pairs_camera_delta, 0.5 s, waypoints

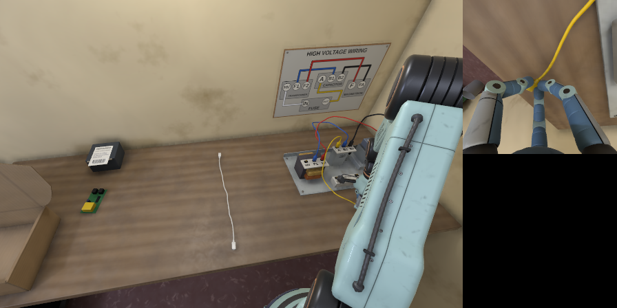R 480 191 780, 14 80 59, 78 -45 44, 4, tips 0 -20 145, 3 2 146, -6 2 147. Base. Head -33 45. Camera 742, 0 -70 -71

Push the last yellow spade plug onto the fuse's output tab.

position x=+8 y=-38 z=-10 rotation rx=+12.6 ry=+6.1 rz=-6.6 grip=+29 thumb thumb_x=+0 thumb_y=+26 thumb_z=-15 index index_x=-32 index_y=-19 index_z=-33 middle middle_x=+36 middle_y=-19 middle_z=-35 | head pan=+0.1 tilt=+0.0
